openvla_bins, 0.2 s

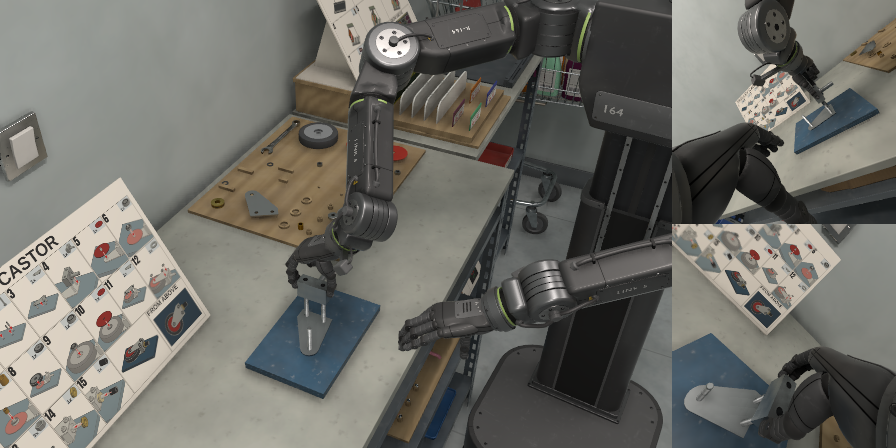R -41 107 1240, 1 78 63, -90 -27 35, 51, tips 13 6 105, 20 69 105, 6 69 105, -9 36 47, -18 35 42. L 152 187 1102, -29 74 61, 95 30 9, 81, tips 13 10 103, 18 -89 104, 3 -90 105, -11 -90 102, -24 -88 86. Base. Camera 938, 0 -79 -61

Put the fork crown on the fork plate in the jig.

128 130 129 128 128 128 113 128 128 128 128 128 128 128 128 128 128 128 128 128 128 128 128 128 128 128 128 128 255 128 128 128 128 128 128 128 128 128 128 128 128 128 128 128 128 128 128
